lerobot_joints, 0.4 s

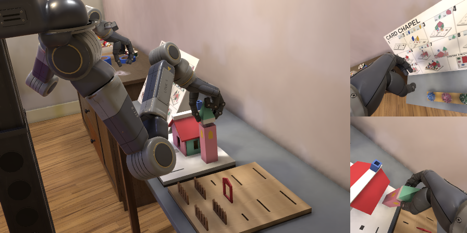R joints 25 30 -63 115 2 -101 43, 444 -75 156, 1 -2 -100, 100 -1 1, 36, tips 15 21 124, 24 71 125, 7 72 125, -10 42 59, -22 41 53. L joints 107 46 -61 120 48 -94 10, 333 471 223, 0 1 -100, -91 -42 0, 28, tips 15 -25 124, 24 -68 125, 6 -68 125, -10 -40 66, -21 -39 59. Torso joints 617. Base. Camera -2 -1113 635, 29 88 -39, 93 -35 -9
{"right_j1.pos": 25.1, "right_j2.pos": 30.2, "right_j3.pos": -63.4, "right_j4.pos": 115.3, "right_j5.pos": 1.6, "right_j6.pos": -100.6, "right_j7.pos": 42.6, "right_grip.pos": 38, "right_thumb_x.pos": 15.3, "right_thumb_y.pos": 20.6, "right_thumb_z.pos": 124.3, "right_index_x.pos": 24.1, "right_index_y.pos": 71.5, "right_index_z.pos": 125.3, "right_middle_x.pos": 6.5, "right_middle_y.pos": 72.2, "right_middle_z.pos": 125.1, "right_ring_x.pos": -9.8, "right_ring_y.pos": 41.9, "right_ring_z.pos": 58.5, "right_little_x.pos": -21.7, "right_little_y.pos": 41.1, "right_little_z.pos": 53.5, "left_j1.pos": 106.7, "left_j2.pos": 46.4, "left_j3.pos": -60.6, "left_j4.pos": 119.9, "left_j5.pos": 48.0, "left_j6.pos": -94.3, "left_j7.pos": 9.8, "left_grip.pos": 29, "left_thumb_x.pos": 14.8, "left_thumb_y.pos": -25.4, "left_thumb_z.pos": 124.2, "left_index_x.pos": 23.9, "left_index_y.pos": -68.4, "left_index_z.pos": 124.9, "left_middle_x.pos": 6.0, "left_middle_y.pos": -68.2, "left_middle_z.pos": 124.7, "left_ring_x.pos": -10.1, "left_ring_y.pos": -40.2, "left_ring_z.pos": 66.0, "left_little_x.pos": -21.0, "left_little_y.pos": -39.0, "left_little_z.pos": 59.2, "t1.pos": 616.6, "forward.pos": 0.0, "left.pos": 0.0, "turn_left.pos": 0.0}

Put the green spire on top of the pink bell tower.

{"right_j1.pos": 25.9, "right_j2.pos": 29.1, "right_j3.pos": -64.2, "right_j4.pos": 115.1, "right_j5.pos": 0.8, "right_j6.pos": -99.5, "right_j7.pos": 42.2, "right_grip.pos": 22, "right_thumb_x.pos": 15.7, "right_thumb_y.pos": 26.2, "right_thumb_z.pos": 123.5, "right_index_x.pos": 23.1, "right_index_y.pos": 67.3, "right_index_z.pos": 124.8, "right_middle_x.pos": 6.4, "right_middle_y.pos": 70.1, "right_middle_z.pos": 124.1, "right_ring_x.pos": -9.8, "right_ring_y.pos": 42.0, "right_ring_z.pos": 58.3, "right_little_x.pos": -21.4, "right_little_y.pos": 41.1, "right_little_z.pos": 53.4, "left_j1.pos": 106.7, "left_j2.pos": 46.4, "left_j3.pos": -60.6, "left_j4.pos": 119.9, "left_j5.pos": 48.0, "left_j6.pos": -94.3, "left_j7.pos": 9.8, "left_grip.pos": 29, "left_thumb_x.pos": 14.9, "left_thumb_y.pos": -26.1, "left_thumb_z.pos": 124.2, "left_index_x.pos": 23.8, "left_index_y.pos": -67.6, "left_index_z.pos": 124.9, "left_middle_x.pos": 6.0, "left_middle_y.pos": -67.6, "left_middle_z.pos": 124.7, "left_ring_x.pos": -10.2, "left_ring_y.pos": -40.1, "left_ring_z.pos": 65.9, "left_little_x.pos": -21.1, "left_little_y.pos": -39.1, "left_little_z.pos": 58.8, "t1.pos": 616.6, "forward.pos": -0.1, "left.pos": 0.0, "turn_left.pos": 0.0}
